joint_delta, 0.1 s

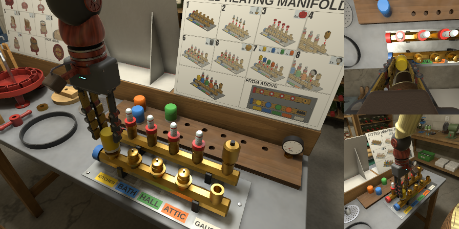R joints 15 0 44 109 1 27 0, 432 -102 985, 0 0 -100, -27 -96 0, 38. Torso joints 325. Base. Camera 86 -332 1322, 78 17 -60, 21 -98 -2

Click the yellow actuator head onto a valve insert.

R500503503498500495500487
